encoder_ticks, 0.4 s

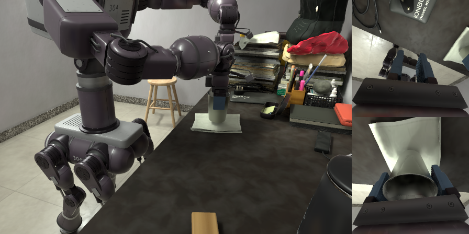R joints 71 39 -61 93 66 -89 47, 632 -81 837, 0 1 -100, 29 -96 -1, 79. L joints 87 66 -77 113 86 -79 -96, 590 191 937, 0 0 -100, 30 -95 0, 28. Torso joints 188. Camera 823 -959 1172, -34 85 -41, 93 37 0
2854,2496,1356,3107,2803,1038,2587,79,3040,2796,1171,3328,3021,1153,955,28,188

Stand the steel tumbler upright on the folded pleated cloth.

2843,2488,1349,3092,2790,1053,2579,73,3040,2796,1172,3328,3021,1153,955,28,188
